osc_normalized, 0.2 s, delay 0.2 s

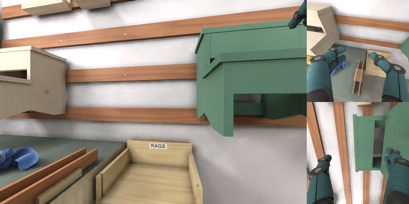R 527 -159 1315, 100 0 -1, -1 -2 -100, 126, tips 0 -75 145, 12 74 146, -12 74 146. L 330 390 1328, 86 30 -42, 33 -94 -1, 59, tips 0 38 145, 12 -37 147, -12 -37 146. Base. Head 20 0. Camera 192 31 1081, 94 34 0, 34 -94 0

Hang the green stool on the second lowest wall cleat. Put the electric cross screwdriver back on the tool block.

[-0.078, -0.015, 0.018, -0.002, 0.005, -0.005, -1.00, 0.000, 0.000, 0.000, 0.000, 0.000, 0.000, 0.000, 0.000, 0.000, 0.000, 0.000, 0.000, 0.000, 0.000, 0.000, 0.07, 0.000, 0.000, 0.000, 0.000, 0.000, 0.000, 0.000, 0.000, 0.000, 0.000, 0.000, 0.000, 0.000, 0.000]
